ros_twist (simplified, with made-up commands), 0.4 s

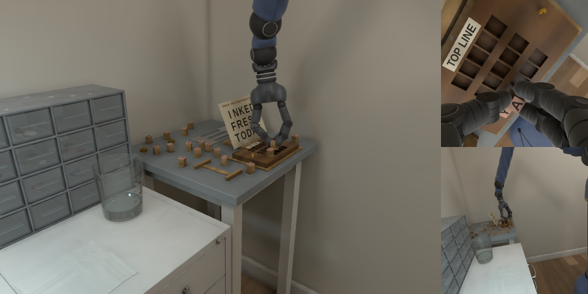R -59 -920 64, -7 19 -98, -87 47 15, 5, tips 0 -15 176, 15 8 176, -15 16 178. Base. Camera 445 -89 409, -34 -87 -36, -93 37 -1

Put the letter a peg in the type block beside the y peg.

twist: {linear: {x: 0.002, y: 0.000, z: -0.022}, angular: {x: 0.00, y: -0.01, z: -0.01}}
gripper: {position: 0.000}
thumb: {thumb_x: 0.000, thumb_y: 0.000, thumb_z: 0.000}
index: {index_x: 0.000, index_y: 0.000, index_z: 0.000}
middle: {middle_x: 0.000, middle_y: 0.000, middle_z: 0.000}
cmd_vel: {linear: {x: 0.000, y: 0.000}, angular: {z: 0.000}}
